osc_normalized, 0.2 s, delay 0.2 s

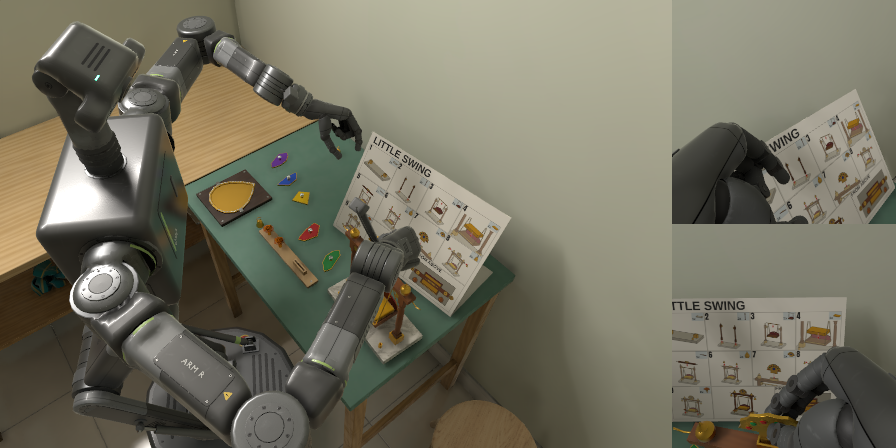R 474 -59 304, -22 54 -81, 94 34 -3, 0, tips 15 40 124, 24 51 126, 6 54 125, -10 43 56, -22 42 51. L 440 204 331, 28 -50 -82, -96 -22 -19, 19, tips 16 -23 124, 15 -71 126, 6 -43 74, -10 -40 66, -21 -39 60. Base. Camera 297 -648 1110, 9 63 -77, 99 -13 0

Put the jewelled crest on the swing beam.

[0.000, 0.005, -0.007, 0.000, 0.000, 0.000, 1.00, 0.010, 0.001, 0.000, 0.000, 0.000, 0.000, 0.001, -0.009, -0.007, 0.000, 0.000, 0.000, 0.000, 0.000, 0.000, 0.000, 0.000, 0.000, 0.000, 0.000, 0.000, 0.61, 0.000, 0.000, 0.000, 0.000, 0.000, 0.000, 0.000, 0.000, 0.000, 0.000, 0.000, 0.000, 0.000, 0.000, 0.000, 0.000, 0.000, 0.000]
